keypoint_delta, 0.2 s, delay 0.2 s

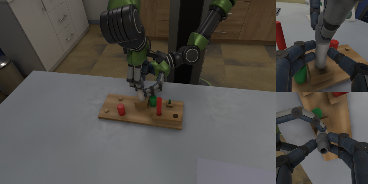R -23 394 443, -1 100 0, -42 -1 -91, 16, tips 0 -17 145, 12 17 146, -12 17 146. L -18 442 450, -56 16 -81, -82 0 57, 17, tips 0 17 145, 12 -18 146, -12 -17 146. Base. Camera 520, -6 71 70, 100 8 0

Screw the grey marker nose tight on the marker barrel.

R500500500510500470498500528t500515494i500488496m500487495 L500500500513501492489501509t500485495i500512496m500512496 B500500500
